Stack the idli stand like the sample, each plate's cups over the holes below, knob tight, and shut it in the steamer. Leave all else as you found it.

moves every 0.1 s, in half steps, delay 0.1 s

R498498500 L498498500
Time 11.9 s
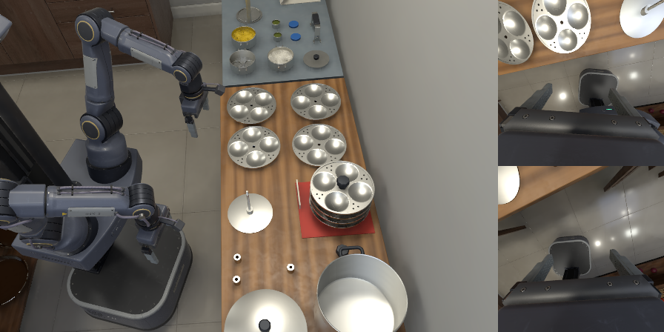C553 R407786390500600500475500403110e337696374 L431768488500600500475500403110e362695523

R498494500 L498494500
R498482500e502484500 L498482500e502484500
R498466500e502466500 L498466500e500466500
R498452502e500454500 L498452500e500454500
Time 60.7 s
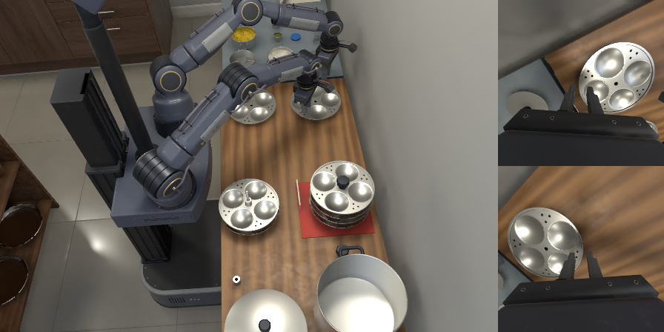C553 R521803530503600505455506411022e466715476 L543804572497600494455493411022e472717564

R498518498500498500494 L496516498500500498494
R498538496 L496536498
R498550496 L496550498500498500500
R500548496 L496546498
R498538496 L496534498
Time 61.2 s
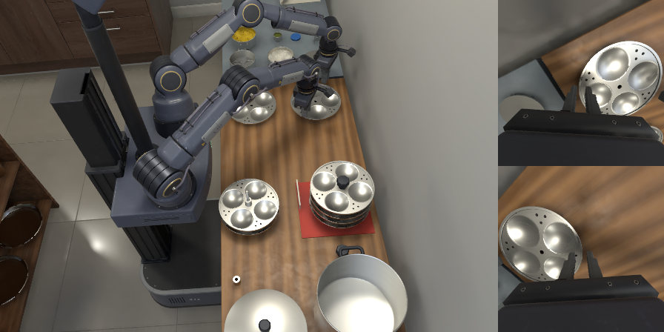C553 R521809530503600505456506411022e467719477 L543810572497600494455493411016e473720564

R498524498 L496522498
R498510498 L498510498
hold
R498500498500500500484 L498502498502500500484
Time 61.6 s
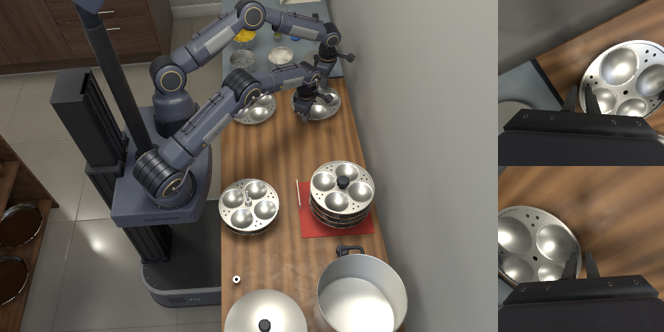C553 R521815529503600505455506411016e468722478 L542815572498600494455493411016e474723565

hold
hold
hold
hold
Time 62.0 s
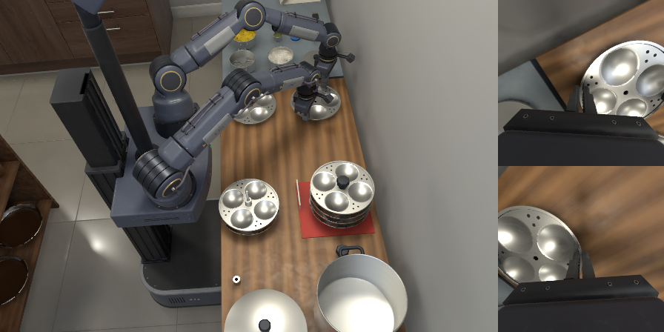C553 R521815530503600505455506411005e468722478 L543815572497600494455494411007e474723564

hold
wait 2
R495488490 L493490491
R488474479 L486476479
R473460452502498498500 L471460454500498500500e480450499
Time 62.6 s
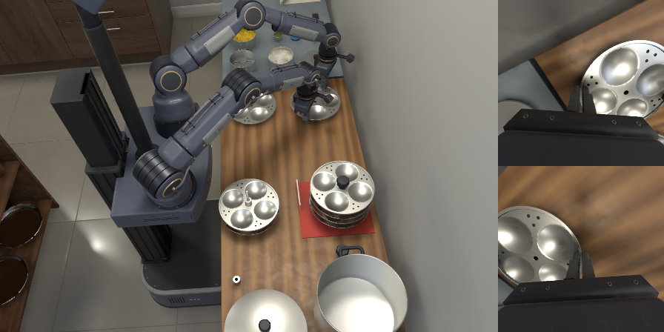C553 R521815529503600505456506411005e468721477 L542815571497600494455494411005e473722564

R461458427502496498500 L457456429500496500500
R453458408500494500500 L446458412500494500500
R451464402500494502500 L443464408498494500500
R451464398500494502500 L441464403498494500500
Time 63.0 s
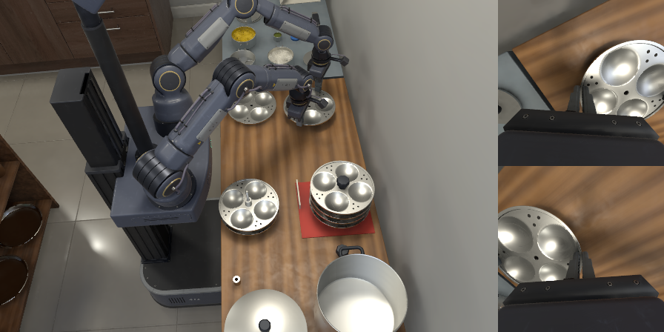C553 R513806514503600506458507409005e465704469 L533807556498600495458494409005e468709562

R451466398500494502500 L441464403500494500500
R451466400498494500500 L443464406500492500500
R453466400500492500500 L441464405498492500500
R453468402500492500500 L443464408498492502500
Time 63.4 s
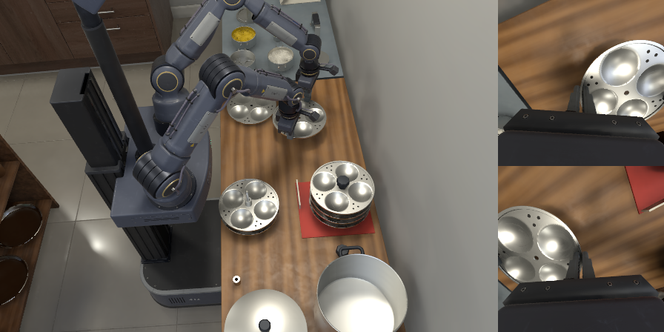C553 R504799493503600506463507407005e459688454 L521800537499600495463495407005e462695555

R453466398500492502500 L443464404500492502500
R455466400498492502500 L443466406500492500500
R455466400498492500500 L443464406500492500500
R455468400500492500500 L443464406498492500500
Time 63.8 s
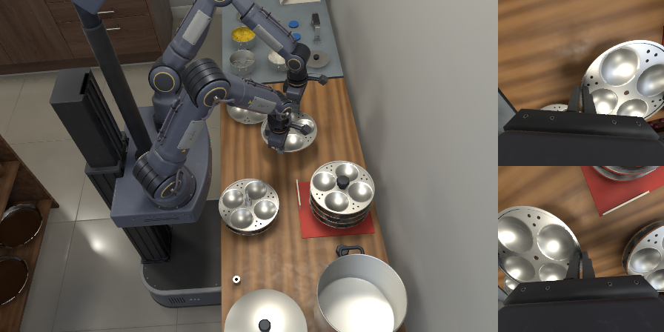C553 R495793473502600506469506405005e452678439 L510793518499600495468495405005e456686548

R455468400500492500500 L443464406498492502500
R455466400500492502500 L443466406498492500500
R455466402498492502500 L441464407500492500500
R453466402498494500500 L441464405500492500500
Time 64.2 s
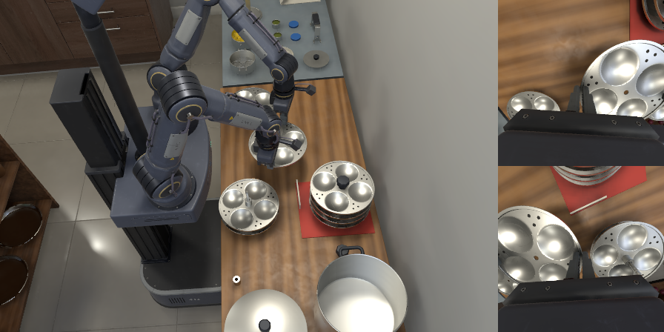C553 R486786453502600507475507403005e441671422 L498786498499600494474494404005e450680540

R455468404500494500500 L445466408500492500500
R455466402500494500500 L443466408498492502500
R455468404500494500500 L443466408498494502500
R453470404498494500500 L443470408500494500500
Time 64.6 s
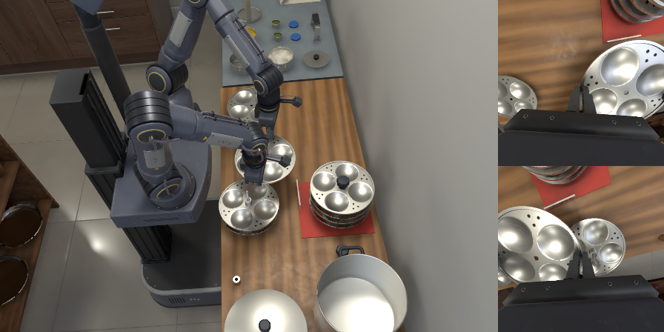C553 R478780435502600507479507402005e425668406 L488780481499600494479494402005e445675531

R453476406498494500500 L442476410500494500500
R455490408 L444488410500494500500
R458504417500496502500 L450504420
R470522442 L464522443498498500500
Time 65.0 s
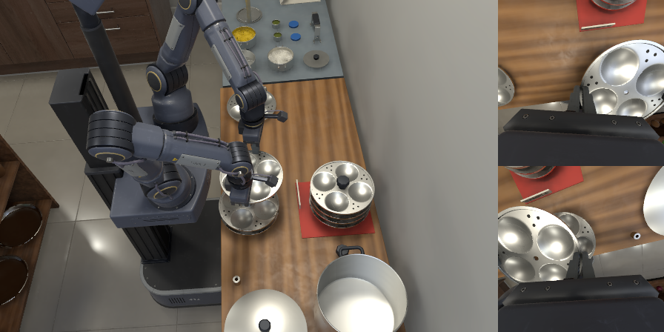C553 R467776414502600507484507402005e407670396 L475776460500600495484495401005e442674521

R482532467498498500500 L480534468498498500500
R493532485 L491532487
R496522496 L498522498
L500510502
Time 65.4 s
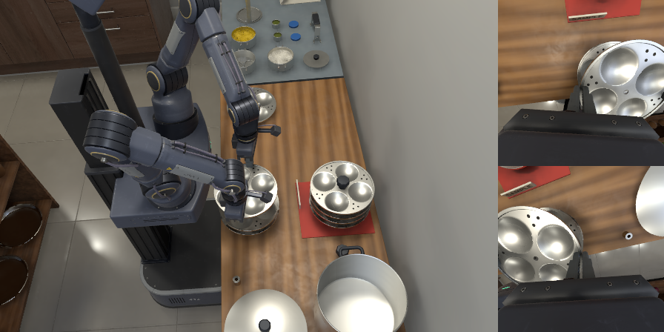C553 R464782407501600507486507401005e406670396 L471782453500600494485494401005e443675513

R498502502
hold
R500498502
hold
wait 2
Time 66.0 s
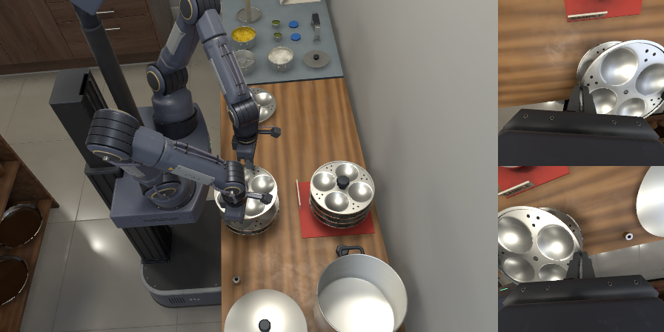C553 R464783407501600506486506401005e408670396 L471783453500600494485494401005e444676513

R500498504 L502500506
R504498506 L505500508
R505500508 L505502508
R504502506 L504504506
R502506504 L502508504
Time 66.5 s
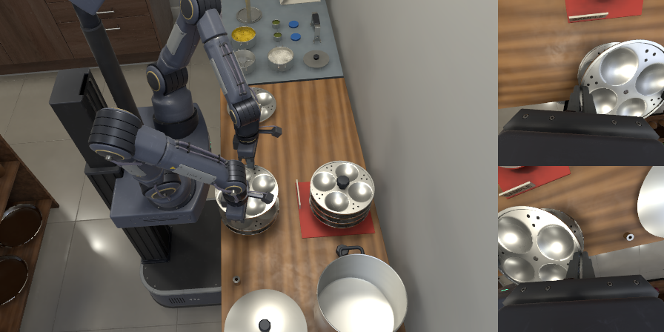C553 R465783407501600506486506401005e409669396 L472783454500600494485494401005e444676513

R500508502 L500508502
R498510502 L500510502
R498510502 L498510502
R498510502 L498512502
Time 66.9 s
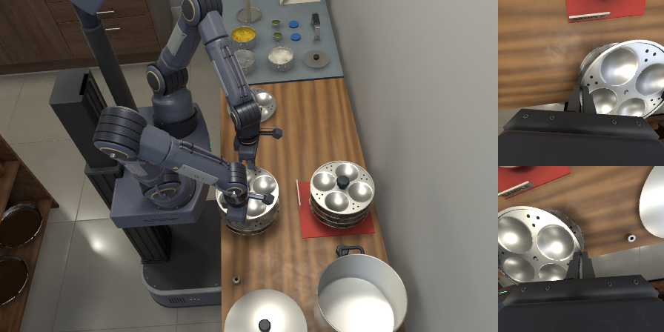C553 R465786408501600506485506401005e411669397 L472785454500600494485494401005e445677512

R498510502 L498512502
R500510502 L498510502
R500510502 L498510502
R498506500 L498508502
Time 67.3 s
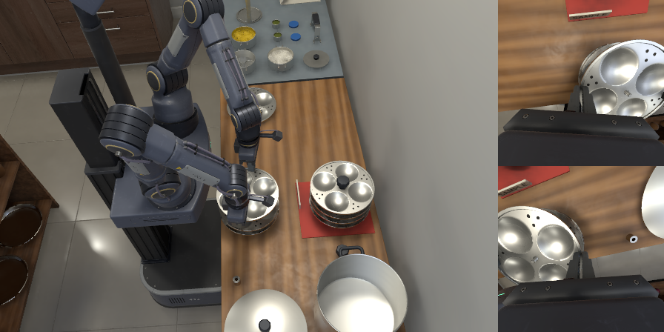C553 R465788408501600506486506401005e414669398 L472788454500600494485494401005e446677511

R498498502 L498498502
hold
hold
hold
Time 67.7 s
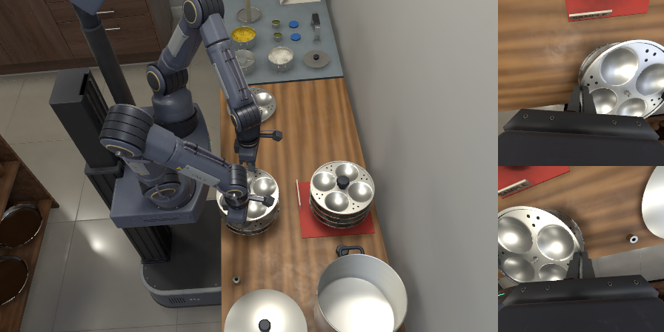C553 R465788408501600506486506401005e415669398 L472788454500600494485494401005e446678511

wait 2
R498498500
R498496500
R496496500 L498496500
R498498500 L498498502
R498502500 L498502502
R498506500 L498506502
